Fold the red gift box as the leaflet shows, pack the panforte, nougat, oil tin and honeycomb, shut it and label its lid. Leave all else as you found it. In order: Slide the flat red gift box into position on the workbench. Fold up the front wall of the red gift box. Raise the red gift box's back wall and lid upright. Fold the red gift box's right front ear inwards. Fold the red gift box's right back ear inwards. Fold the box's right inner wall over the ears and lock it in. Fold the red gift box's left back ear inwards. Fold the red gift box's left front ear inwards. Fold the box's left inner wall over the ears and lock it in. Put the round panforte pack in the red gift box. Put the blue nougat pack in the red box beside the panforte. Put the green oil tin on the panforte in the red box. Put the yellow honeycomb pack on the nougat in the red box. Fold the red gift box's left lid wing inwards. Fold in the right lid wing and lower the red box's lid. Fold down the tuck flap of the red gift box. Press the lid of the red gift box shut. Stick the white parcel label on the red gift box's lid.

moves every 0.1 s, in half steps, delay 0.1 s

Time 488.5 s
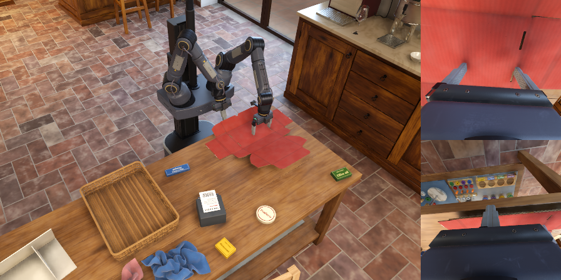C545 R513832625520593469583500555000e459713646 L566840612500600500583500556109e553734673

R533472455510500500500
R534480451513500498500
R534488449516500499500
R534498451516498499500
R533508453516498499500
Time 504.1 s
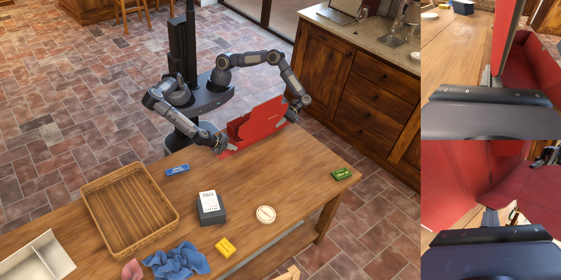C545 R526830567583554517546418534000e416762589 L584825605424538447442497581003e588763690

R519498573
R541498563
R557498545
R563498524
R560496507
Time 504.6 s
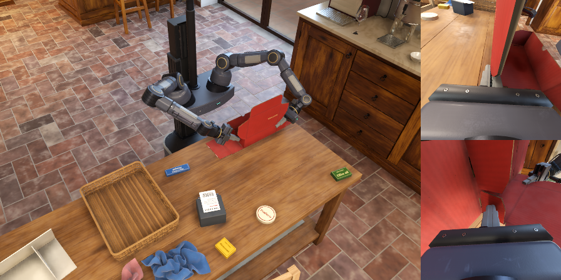C545 R533830584583554517547418534000e419759589 L585825605424538447442496581003e588763690

R552494494
R541492485
R523492488
R504492499
R474472509
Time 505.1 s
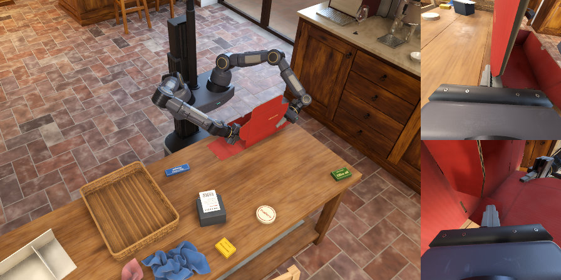C545 R546829582582554517547418534000e430759588 L585825605424538446441496581003e588762690

R448448515500500502500
R425440508498494510500
R411450496499488518500
R394468480501482527500
R380488465502478531500
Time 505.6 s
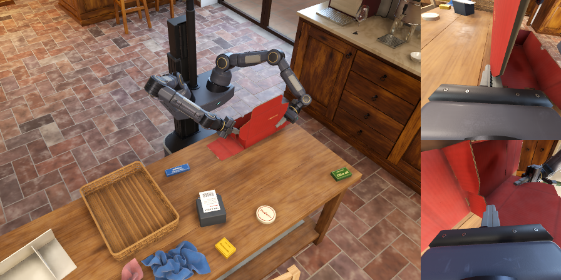C545 R534819584579558519549421536000e421745596 L585825605424538447441497581003e588762690

R383510450506478523500
R393528439511480516500e480538478
R404540437514482511500
R415548441511486508500
R430558452505492505500
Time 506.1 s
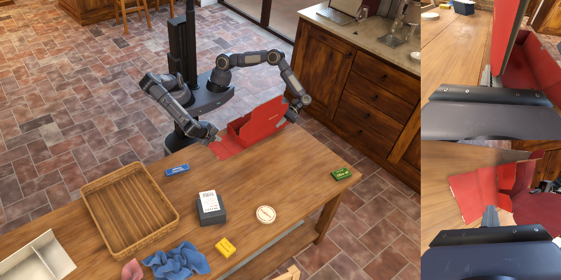C545 R502821570560570538557429541000e415746597 L585825605424538447441496581003e588763690

R446560463
R469538480
R489514494
R500500502
hold
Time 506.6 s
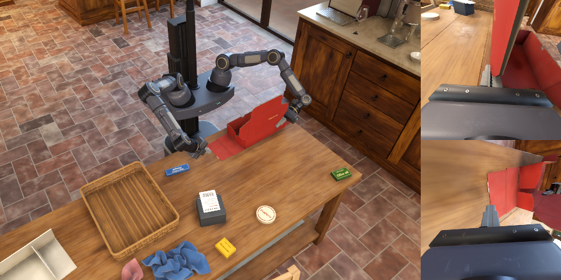C545 R490832562557571541557429541000e413755592 L584825605424538447441497581003e588762690

hold
hold
hold
R500496502
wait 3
R507514505 L505496505490500508500
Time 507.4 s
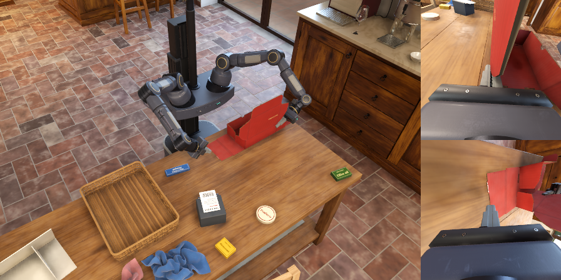C545 R490832562557571541557429542000e413755592 L585825605424538447441497581003e588762690

R513528508500498500500 L508496510485500515500
R520526512 L509498508490500512500
R523516517
R527506519
R528498522 L501504504
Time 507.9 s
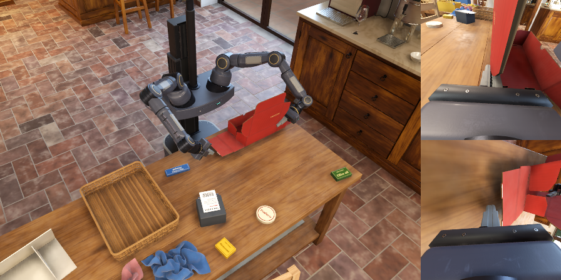C545 R494837564557571542557429542000e415758591 L586824606422529445441497581003e590766691

R525488519
R521478520
R525470521 L498504502500500500500
R532466524500500500512 L494504499501500496500
R539464530498500502500 L491500496501500494500
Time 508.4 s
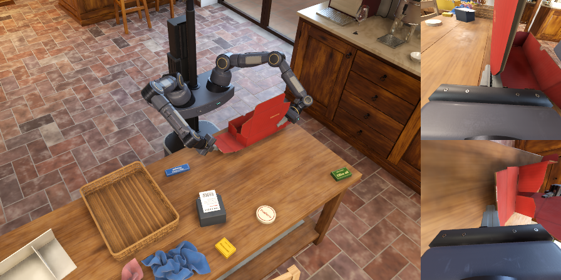C545 R502833569557571542557430542000e417754592 L586825606423531445441497581003e590766691

R543464532493502503536 L491498496503500494500
R545468531480510506500 L491500496503502496500
R551470530466516508540 L487502495503502494500
R545476521460520509537 L490502498503500494500
R542476516458522506527 L494502501
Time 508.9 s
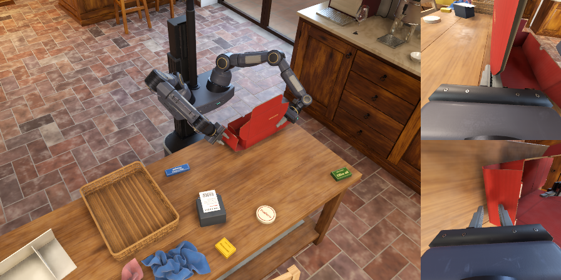C545 R513825576555580523565441548040e422741599 L585825605424536446441498581003e589764691

R542478516457520502500
R545484519460518499500
R550490526464516497500
R553496530470512496500
R553500532478508498500
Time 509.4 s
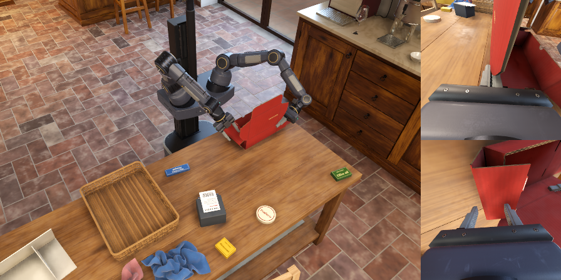C545 R526821582555582484574460554060e435724614 L585825605424536446441497581003e589763691

R547504531484504501500
R534508527486502508500
R523512521487500514497
R512520510484500521500
R502526502481500527500
